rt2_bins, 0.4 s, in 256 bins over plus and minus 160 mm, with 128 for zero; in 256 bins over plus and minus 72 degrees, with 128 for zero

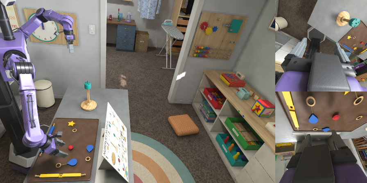R 227 -743 126, 56 5 -83, -3 100 4, 70. L 421 -45 453, 0 -1 -100, 0 -100 1, 94. Base. Camera 230 -1433 992, 45 70 -56, 88 -47 12

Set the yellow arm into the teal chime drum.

0 85 95 135 126 132 102 64 125 124 129 128 128 128 0 128 128 128
